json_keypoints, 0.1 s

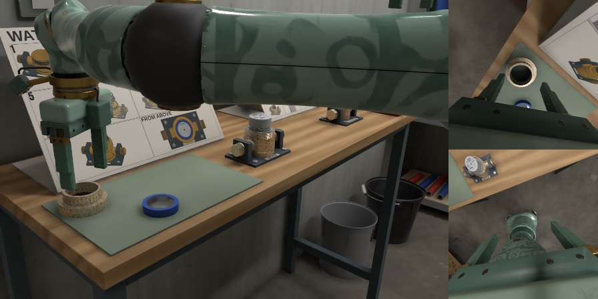R 398 -104 318, 0 0 -100, 0 -100 0, 110. L 621 435 61, 1 0 -100, 51 -86 1, 74. Base. Camera 37 673 319, 69 -63 -35, -67 -74 2
{"right": {"points": [398.6, -104.1, 437.7, 398.5, -39.1, 317.7, 398.4, -169.1, 317.7]}, "left": {"points": [620.3, 435.6, 180.6, 645.4, 394.8, 60.9, 596.8, 475.6, 60.3]}, "base": [0.0, 0.0, 0.000]}

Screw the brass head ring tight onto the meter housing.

{"right": {"points": [398.4, -104.4, 437.7, 398.3, -39.4, 317.7, 398.3, -169.4, 317.7]}, "left": {"points": [620.5, 445.0, 178.8, 646.1, 404.4, 59.2, 596.6, 484.7, 58.5]}, "base": [0.1, 0.1, 0.000]}
